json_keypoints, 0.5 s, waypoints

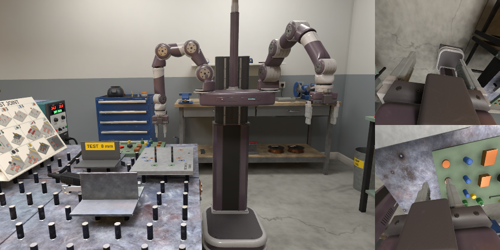R 68 -456 118, 1 0 -100, 0 -100 0, 39. L 510 283 279, 0 0 -100, 0 -100 0, 94. Base. Camera 1580 -249 481, -98 -3 -19, -3 100 -2
{"right": {"points": [65.9, -456.2, 237.9, 67.5, -426.7, 117.9, 67.5, -485.7, 117.9]}, "left": {"points": [510.2, 283.3, 398.9, 509.8, 226.2, 278.9, 509.8, 340.2, 278.8]}, "base": [0.0, 0.0, 0.000]}

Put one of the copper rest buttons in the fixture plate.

{"right": {"points": [-34.9, -493.7, 190.8, -34.7, -465.4, 70.5, -34.7, -524.4, 71.1]}, "left": {"points": [509.5, 283.3, 399.1, 509.3, 226.2, 279.2, 509.3, 340.2, 279.1]}}
